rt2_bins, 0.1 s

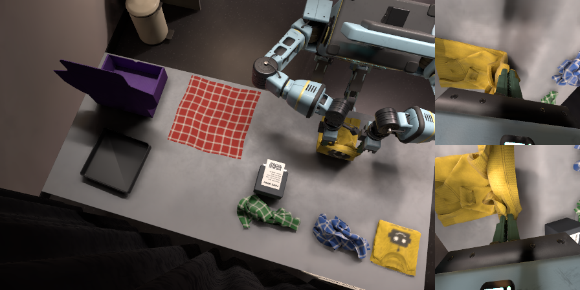R 527 -69 915, 21 11 -97, 98 2 22, 4. L 525 70 927, 21 -1 -98, 98 2 21, 4. Base. Camera 1022 -335 2142, -28 -12 -95, -29 96 -4

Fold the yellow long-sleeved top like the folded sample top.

0 128 128 128 128 127 128 255 128 128 128 128 128 128 242 128 128 128
